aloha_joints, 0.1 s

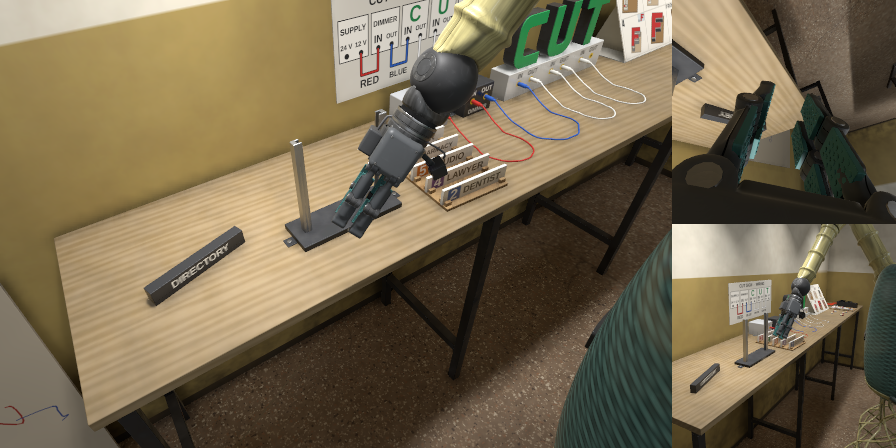R joints 151 14 32 134 33 -4 -52, 542 63 189, 18 55 -81, -65 69 33, 30. Torso joints 634. Base. Camera 161 385 613, 60 -45 -66, -64 -77 -5
[2.629, 0.241, 0.553, 2.335, 0.571, -0.072, -0.906, 0.27, 0.634, 0.000, 0.000, 0.000]

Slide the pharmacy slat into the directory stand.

[2.707, 0.200, 0.427, 2.351, 0.538, -0.145, -1.030, 0.27, 0.634, 0.000, 0.000, 0.000]
